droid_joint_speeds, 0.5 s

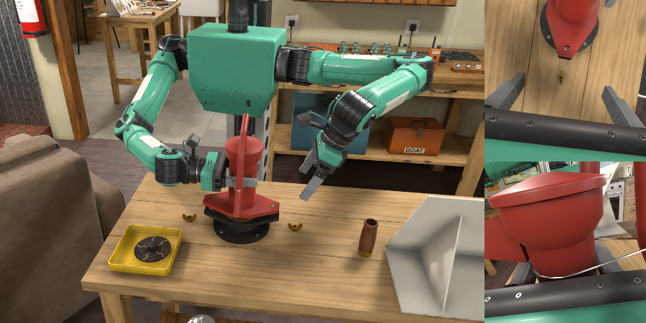R joints 66 -1 -58 57 -47 55 -76, 664 238 162, -20 98 -1, 98 20 0, 68. L joints 112 60 -109 87 -59 76 123, 640 362 152, 8 -42 -91, -98 -18 0, 110. Torso joints 519. Base. Camera 1452 444 677, -83 -25 -51, -29 96 1

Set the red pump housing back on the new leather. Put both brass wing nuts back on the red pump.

[-0.05, -0.01, 0.00, -0.04, 0.00, 0.02, -0.07, 0.48, 0.00, 0.00, 0.00, -0.01, 0.00, 0.00, 0.00, 0.00, 0.000, 0.000, 0.000, 0.000]
